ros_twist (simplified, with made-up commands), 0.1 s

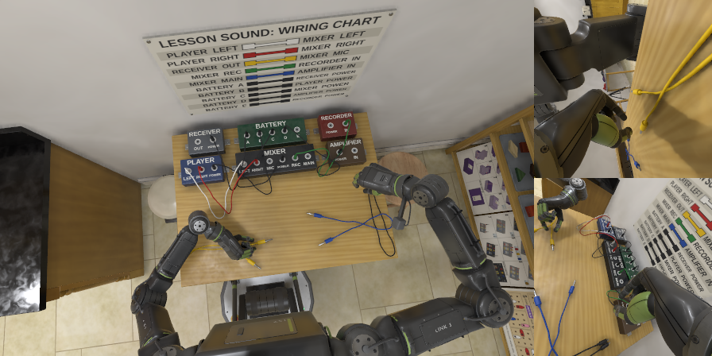R 425 -352 1077, 0 0 -100, 63 77 0, 6, tips 15 32 125, 16 61 126, 6 43 74, -10 40 66, -21 39 60. L 302 14 878, 6 -79 -62, 99 10 -3, 6, tips 15 -32 124, 15 -62 125, 6 -44 74, -10 -40 66, -22 -39 60. Base. Camera 304 -44 1965, 21 -3 -98, -13 -99 0

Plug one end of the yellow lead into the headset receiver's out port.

right_twist: {linear: {x: 0.000, y: 0.000, z: 0.000}, angular: {x: 0.00, y: 0.00, z: 0.00}}
right_gripper: {position: 0.006}
right_thumb: {thumb_x: 0.000, thumb_y: 0.000, thumb_z: 0.000}
right_index: {index_x: 0.000, index_y: 0.000, index_z: 0.000}
right_middle: {middle_x: 0.000, middle_y: 0.000, middle_z: 0.000}
right_ring: {ring_x: 0.000, ring_y: 0.000, ring_z: 0.000}
right_little: {little_x: 0.000, little_y: 0.000, little_z: 0.000}
left_twist: {linear: {x: 0.000, y: -0.004, z: -0.030}, angular: {x: 0.00, y: 0.00, z: 0.00}}
left_gripper: {position: 0.006}
left_thumb: {thumb_x: 0.000, thumb_y: 0.000, thumb_z: 0.000}
left_index: {index_x: 0.000, index_y: 0.000, index_z: 0.000}
left_middle: {middle_x: 0.000, middle_y: 0.000, middle_z: 0.000}
left_ring: {ring_x: 0.000, ring_y: 0.000, ring_z: 0.000}
left_little: {little_x: 0.000, little_y: 0.000, little_z: 0.000}
cmd_vel: {linear: {x: 0.000, y: 0.000}, angular: {z: 0.00}}
